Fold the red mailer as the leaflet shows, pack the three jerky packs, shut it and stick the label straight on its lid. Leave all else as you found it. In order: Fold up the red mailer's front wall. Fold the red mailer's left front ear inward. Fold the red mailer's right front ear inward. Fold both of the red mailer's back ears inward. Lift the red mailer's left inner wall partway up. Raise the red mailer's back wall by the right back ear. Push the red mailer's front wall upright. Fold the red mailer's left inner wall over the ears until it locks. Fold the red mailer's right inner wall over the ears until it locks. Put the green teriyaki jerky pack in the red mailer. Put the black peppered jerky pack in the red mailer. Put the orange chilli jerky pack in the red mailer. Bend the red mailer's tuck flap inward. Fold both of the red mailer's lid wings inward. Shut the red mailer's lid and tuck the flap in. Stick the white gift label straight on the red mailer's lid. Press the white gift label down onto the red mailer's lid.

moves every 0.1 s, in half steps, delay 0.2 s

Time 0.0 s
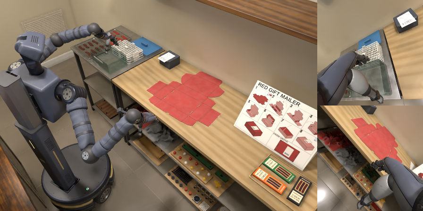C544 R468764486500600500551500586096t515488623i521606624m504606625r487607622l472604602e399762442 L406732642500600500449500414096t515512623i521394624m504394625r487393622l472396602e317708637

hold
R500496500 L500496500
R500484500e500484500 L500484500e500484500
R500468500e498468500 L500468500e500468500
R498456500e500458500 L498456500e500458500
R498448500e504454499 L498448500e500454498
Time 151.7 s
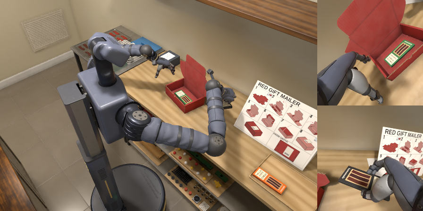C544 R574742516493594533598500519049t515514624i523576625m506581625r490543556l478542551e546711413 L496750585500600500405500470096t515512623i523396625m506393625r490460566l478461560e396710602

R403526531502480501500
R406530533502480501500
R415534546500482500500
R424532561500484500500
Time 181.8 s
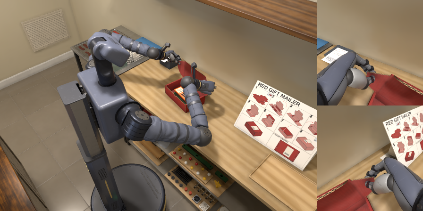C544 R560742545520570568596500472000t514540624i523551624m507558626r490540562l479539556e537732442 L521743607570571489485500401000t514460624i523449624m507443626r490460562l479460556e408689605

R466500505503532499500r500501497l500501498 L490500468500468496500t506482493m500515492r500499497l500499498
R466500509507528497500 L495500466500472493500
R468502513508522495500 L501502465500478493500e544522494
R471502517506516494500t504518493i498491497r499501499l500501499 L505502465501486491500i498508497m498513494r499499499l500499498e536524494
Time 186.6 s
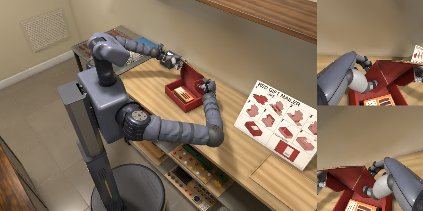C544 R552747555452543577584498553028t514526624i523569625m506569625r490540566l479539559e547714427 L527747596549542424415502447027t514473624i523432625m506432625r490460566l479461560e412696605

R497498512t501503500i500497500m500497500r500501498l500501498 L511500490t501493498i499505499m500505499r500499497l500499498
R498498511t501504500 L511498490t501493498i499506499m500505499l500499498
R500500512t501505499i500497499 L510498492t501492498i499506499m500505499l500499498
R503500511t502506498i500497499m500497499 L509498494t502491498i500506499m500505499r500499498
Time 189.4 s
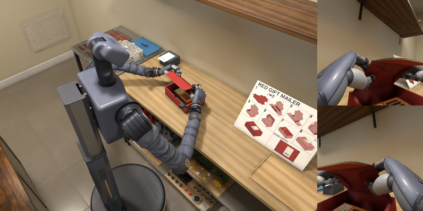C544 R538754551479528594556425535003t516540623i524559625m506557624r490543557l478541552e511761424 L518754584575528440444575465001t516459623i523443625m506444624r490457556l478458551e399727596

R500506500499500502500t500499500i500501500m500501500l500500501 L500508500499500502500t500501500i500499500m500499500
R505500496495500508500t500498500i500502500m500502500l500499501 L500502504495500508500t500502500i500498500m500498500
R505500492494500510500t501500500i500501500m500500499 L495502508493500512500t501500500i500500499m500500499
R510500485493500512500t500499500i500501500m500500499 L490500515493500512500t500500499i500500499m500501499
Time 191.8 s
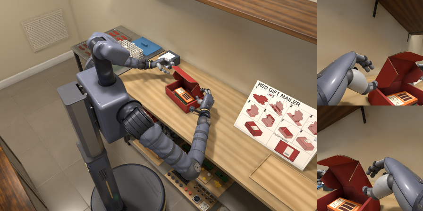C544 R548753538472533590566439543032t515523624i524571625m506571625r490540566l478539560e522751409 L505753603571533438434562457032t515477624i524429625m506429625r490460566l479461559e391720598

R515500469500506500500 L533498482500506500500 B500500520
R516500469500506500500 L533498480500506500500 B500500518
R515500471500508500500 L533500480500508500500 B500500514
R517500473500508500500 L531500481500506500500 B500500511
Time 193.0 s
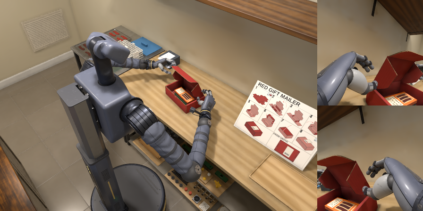C544 R550753536474534591567439542032t515523624i524571625m506571625r490540566l478539560e522751407 L509753602570533437433562458032t515477624i524429625m506429625r490460566l479461559e393724595

R507500504493490489500t500495500i500504500m500505500 L500486497510490506500
R518500507487482478500t500487500i500513500m500513500 L500474494522478511500
R522498505485478474500t500480500i500520500m500520500 L499468492525474511500
R520500504482478475500t500479500i500520500m500520500 L499470492525474511500
R522498505482478475500 L501470493525474513500
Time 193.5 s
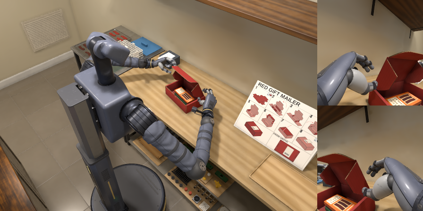C544 R551753537471540587559436549043t515518625i524576625m506577625r490540566l478539560e529745408 L509750601573541446434562458032t515477624i524429625m506429625r490460566l479461559e388722596

R520498507483478473500 L501470493525476513500t500505500i500495500m500495500
R520500507483478473500 L501470493524482515500t500514500i500487500m500487500
R520500507484480476500 L502470494523490519500t500515500i500485500m500485500
R518500507484482479500 L505472497520498522500i500490500m500490500
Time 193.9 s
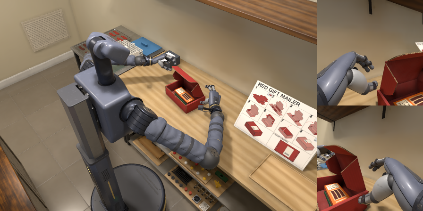C544 R556754537467556576536433565083t515497625i524596625m506596625r490540566l478539560e542729411 L509744600577556469436564458034t515478624i524428625m506428625r490460566l479461559e380721594

R513500506487484481500 L504476498516502521500
R513500506487484481500 L503478497513504522500e518418523
R513500506487484481500 L503478497515506523500e519418518
R513498506488484480500 L501476498516506524500e522422514
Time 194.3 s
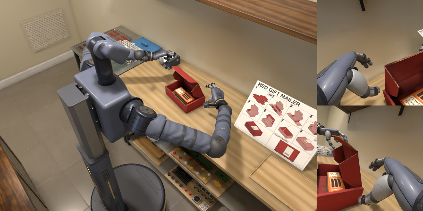C544 R560754538467570564515437576084t515497625i524596625m506596625r490540566l478539560e549718417 L510739600568571482428560465063t515492624i524414625m506414625r490460566l479461559e381709598

R512500507487482478500 L505474497517506527500e525430511
R512502510485480477500 L508472494518506531500
R511502512484478476500 L508472491520508532500
R509502511482478475500 L507474488521508531500
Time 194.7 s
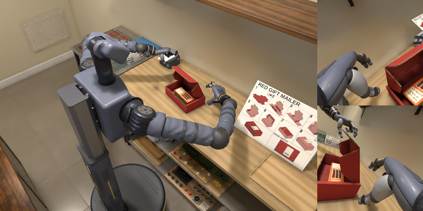C544 R563755539471580553495444583084t515497625i524596625m506596625r490540566l478539560e552711424 L510735600553584488417549474064t515493624i524414625m506414625r490460566l479461559e385692601

R509502511483478473500 L514472483518504531500
R507504514485478474500 L519472474513500532500e558456499
R501516533485482480500 L528470461504492529500e569452495
R498534561487486487500 L539470444497482529500e587450490
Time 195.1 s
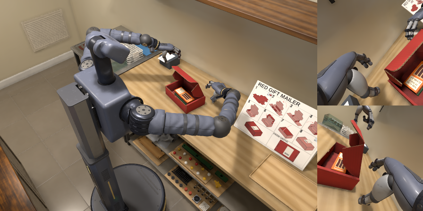C544 R565756541480591538471458586084t515497625i524596625m506596625r490540566l478539560e554704434 L511729598531595500406531485064t515493624i524414625m506414625r490460566l479461559e394682602

R489546582488490493500 L548474433494476529500e602446481
R475554589490492494500 L551478430491476529500e611448470
R462554583494494495500 L552482426492478528500
R448556574 L550488422495480525500
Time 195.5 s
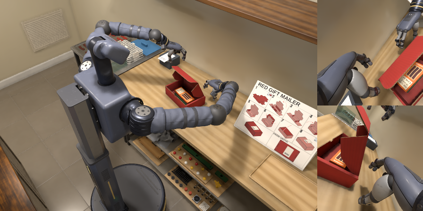C544 R565763553486596526457470585084t515497625i524596625m506596625r490540566l478539560e551704452 L518723586509600501404509474064t515493624i524414625m506414625r490460566l479461559e412671600

R458540551 L550504419496486517500
R480518520 L554524417e584494459
L540528437
R498500499500500500500 L516514472
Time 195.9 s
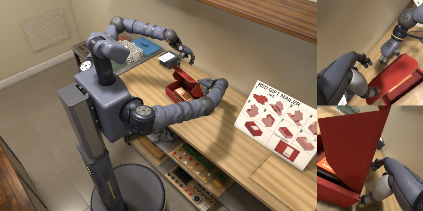C544 R556774568487597523454474585084t515497625i524596625m506596625r490540566l478539560e543711471 L528722569491600496409490460064t515493624i524414625m506414625r490460566l479461559e435664591

hold
hold
L499500502
hold
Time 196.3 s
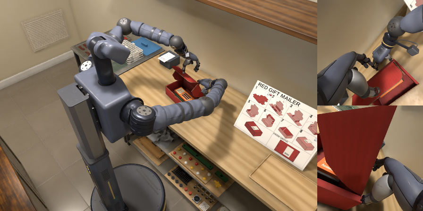C544 R555774568488597523454474585084t515497625i524596625m506596625r490540566l478539560e542711471 L534725561490599496409489460064t515493624i524414625m506414625r490460566l479461559e443664587

R504500498
R504500498 L501500498
hold
hold
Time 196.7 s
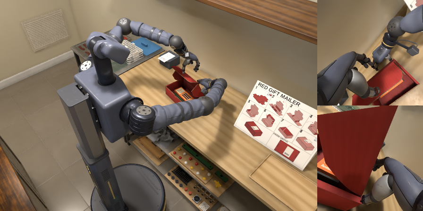C544 R556774568488597523454474585084t515497625i524596625m506596625r490540566l478539560e542711471 L534725561491599496409490460064t515493624i524414625m506414625r490460566l479461559e443664587

L500500500
hold
R497498497 L497506497
R488498493 L485526493
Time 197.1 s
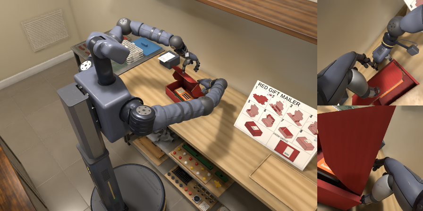C544 R556774568488597523454474585084t515497625i524596625m506596625r490540566l478539560e542711471 L534725561491599496409490460064t515493624i524414625m506414625r490460566l479461559e443664587

R481500489 L470550483
R486500491 L453568471
R495498496 L446574468501498498500e487518513
L458556475505498488500
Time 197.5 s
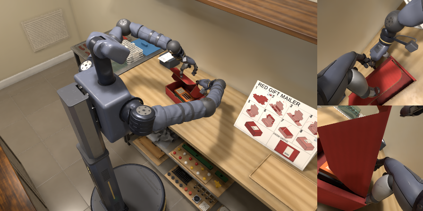C544 R553774567488597523454474585084t515497625i524596625m506596625r490540566l478539560e544710468 L529733558491599496409490460064t515493624i524414625m506414625r490460566l479461559e442666589

L473536485511500478500
Rt500501500 L479528488512500473500
L479528488512500473500
L479528488512500473500
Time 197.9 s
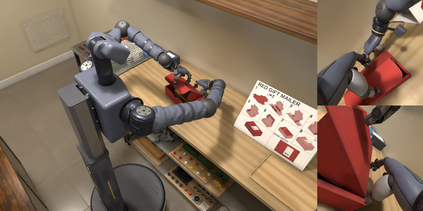C544 R553774567488597523454474585084t515497625i524596625m506596625r490540566l478539560e545710467 L522744554502600501409503459064t515493624i524414625m506414625r490460566l479461559e438670591

L481526489512500473500t501498500i500501500
L485518493512500473500t501490500i500504500m500504500r500500499e499534507
L491512498513500472500t501480499i499509500m500509499r500500497l500500498e500532506
L496508499514500470500t502471496i499514499m500514498l501500497
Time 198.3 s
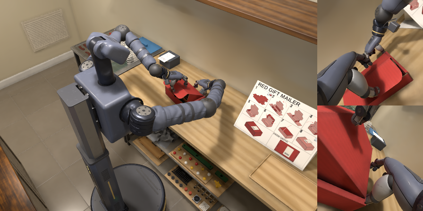C544 R553774567488597523454474585083t515498625i524596625m506596625r490540566l478539560e545710467 L518749552522597510411524460063t515492624i524414625m506414625r490460566l479461559e436678594

Rt501499499 L496508499514500470500t500505500i500498500m500499500r500500501l500500501
L496508502513500469500t500516501m500494501l500500502
Rt501499500 L496510502513500469500t500522501e504544501
Re501504498 L496510502514498470500t499514500r500500501e509544495
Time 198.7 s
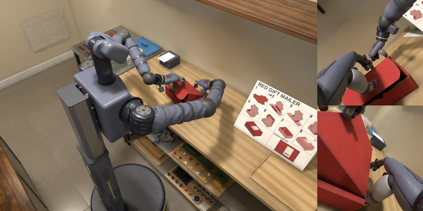C544 R553774567488597523454474585083t515498624i524596625m506596625r490540566l478539560e545710467 L517750551543588519419547464042t516479624i523421625m506421624r490460564l479461558e436685595

L497510500516498469500t499506500i500502500m500501500
Rt501500500 L499512502516500469500t499502500e498562496
L499516504516500469500t499497500e488570498
Rt501500500 L502516507516498469500t500495500e487574494
